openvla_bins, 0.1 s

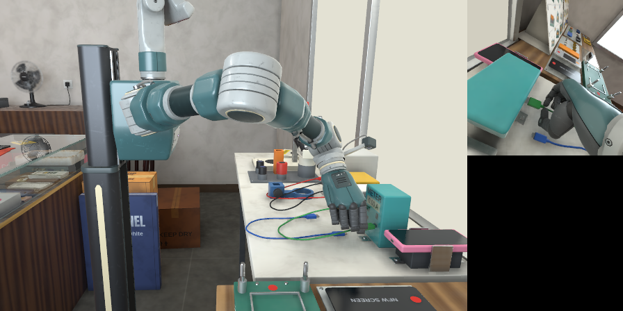R 269 168 734, 20 95 22, 3 22 -97, 0, tips 17 36 106, 19 55 108, 7 44 74, -10 40 66, -21 40 60. Base. Camera 358, 1 -97 -22

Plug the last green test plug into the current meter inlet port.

128 128 128 128 128 128 0 128 129 128 127 127 128 128 128 128 128 128 128 128 127 128 128 128 128
